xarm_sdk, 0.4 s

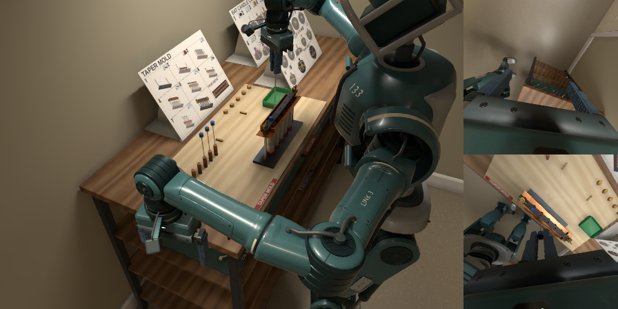R 344 -194 1194, 1 0 -100, 64 -77 0, 12. L 451 449 1108, 0 0 -100, 100 -8 0, 110. Base. Camera 202 854 1742, 21 -73 -65, -97 -23 -5
right.set_servo_cartesian([344.0, -194.3, 1193.8, 179.8, -0.4, 39.8])
right.set_gripper_position(96)
left.set_servo_cartesian([450.7, 448.7, 1108.2, -180.0, 0.0, 85.6])
left.set_gripper_position(850)
base.move(0.0, 0.0, 0.0)

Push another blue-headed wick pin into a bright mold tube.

right.set_servo_cartesian([339.0, -197.5, 1192.9, 180.0, 0.0, 39.8])
right.set_gripper_position(3)
left.set_servo_cartesian([451.0, 449.0, 1108.0, -180.0, 0.0, 85.6])
base.move(0.1, 0.1, 0.0)
